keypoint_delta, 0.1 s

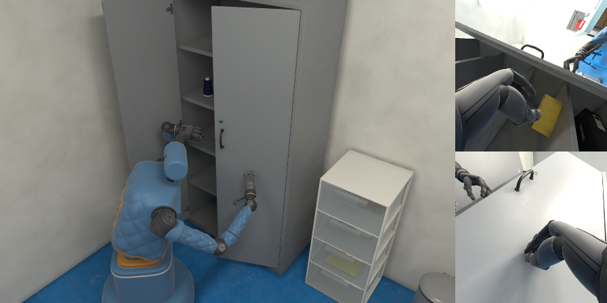R 103 1372 1887, 4 30 95, -2 -95 30, 0, tips 16 40 123, 24 51 125, 6 50 124, -13 50 120. L -181 1242 2102, 78 61 10, -57 65 51, 32, tips 17 -23 123, 26 -71 125, 6 -71 124, -15 -71 121. Camera 2194, 0 54 84, 100 1 0

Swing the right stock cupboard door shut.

R502499530502500500502500500t501503500i500498499m500500500r499501501 L500500500498503502503497498t500501500i500500500m500501500r500500500
